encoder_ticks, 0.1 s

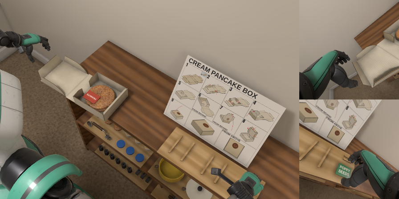R joints 64 83 -71 70 99 -38 -12, 514 -612 827, 0 0 -100, 99 -12 0, 66, tips 15 7 124, 21 87 126, 4 87 126, -13 87 121, -28 89 109. L joints 2 48 23 116 52 -76 4, 477 420 899, 8 -1 -100, -100 3 -8, 74, tips 15 -2 125, 21 -91 125, 4 -91 125, -13 -92 122, -28 -94 108. Torso joints 220. Base. Camera 13 -578 1948, 45 35 -82, 61 -79 0
2777,2997,1242,2845,3174,1620,1913,66,15,7,124,21,87,126,4,87,126,-13,87,121,-28,89,109,2069,2600,2315,3372,2644,1184,2097,74,15,-2,125,21,-91,125,4,-91,125,-13,-92,122,-28,-94,108,220,0,0,2048

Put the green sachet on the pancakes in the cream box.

2787,2967,1195,2787,3285,1638,1761,66,15,6,124,21,87,126,4,87,126,-13,87,121,-28,90,109,2067,2599,2315,3371,2643,1186,2096,74,15,-3,125,21,-91,125,4,-91,125,-13,-92,122,-28,-94,108,221,0,0,2048
